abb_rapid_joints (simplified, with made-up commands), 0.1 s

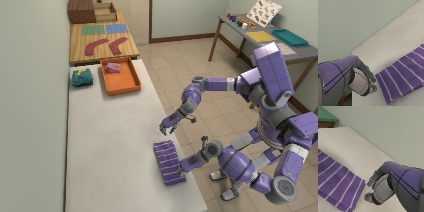R joints 102 37 -66 100 44 -82 56, 619 -121 115, 3 0 -100, 100 0 3, 20, tips 15 30 125, 21 64 126, 4 64 126, -12 65 122. L joints 113 41 -80 101 50 -75 62, 615 131 117, 3 0 -100, -100 -1 -3, 5, tips 15 -37 125, 22 -57 125, 4 -57 126, -13 -57 121. Torso joints 341. Base. Camera 910 509 1034, -23 -66 -71, -96 28 5
T_ROB_R: MoveAbsJ [102.5,37.0,-66.2,99.9,43.6,-81.9,56.1], v10, fine, tool0;
T_ROB_R: g_MoveTo 19.6;
T_ROB_R: Set_thumb [14.8,29.7,125.0];
T_ROB_R: Set_index [20.8,64.3,125.5];
T_ROB_R: Set_middle [3.5,64.4,125.8];
T_ROB_R: Set_ring [-12.5,65.3,121.7];
T_ROB_L: MoveAbsJ [113.1,41.3,-80.5,101.1,50.0,-75.2,62.4], v10, fine, tool0;
T_ROB_L: g_MoveTo 5.4;
T_ROB_L: Set_thumb [15.1,-36.6,124.6];
T_ROB_L: Set_index [21.5,-56.7,125.2];
T_ROB_L: Set_middle [4.4,-57.3,125.6];
T_ROB_L: Set_ring [-12.6,-57.1,121.3];
Set_torso [341.2];
Set_base [0.0,0.0,0.0];

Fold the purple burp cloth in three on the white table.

T_ROB_R: MoveAbsJ [101.8,35.8,-66.6,97.6,42.9,-80.6,55.7], v100, fine, tool0;
T_ROB_R: g_MoveTo 50.2;
T_ROB_R: Set_thumb [14.8,11.6,124.9];
T_ROB_R: Set_index [20.9,81.9,125.6];
T_ROB_R: Set_middle [4.0,81.4,125.7];
T_ROB_R: Set_ring [-12.5,80.3,121.7];
T_ROB_L: Set_thumb [15.2,-36.7,124.8];
T_ROB_L: Set_index [21.7,-56.8,125.3];
T_ROB_L: Set_middle [4.4,-57.4,125.7];
T_ROB_L: Set_ring [-12.6,-56.3,121.3];
Set_base [0.0,-0.1,0.0];
